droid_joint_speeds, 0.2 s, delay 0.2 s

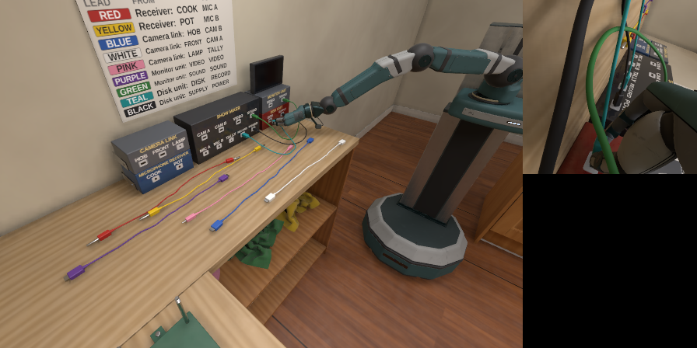R joints 49 76 52 -21 -73, 597 -669 40, 3 -91 -40, 100 1 5, 5, tips 15 32 124, 16 59 126, 7 45 63. Torso joints 650. Base. Camera 1400 -29 540, -58 -53 -62, -67 74 0

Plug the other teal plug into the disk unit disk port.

[0.02, 0.04, -0.08, 0.04, 0.04, 1.00, 0.000, 0.000, 0.000, 0.000, 0.000, 0.000, 0.000, 0.000, 0.000, 0.000, 0.000, 0.000, 0.00]
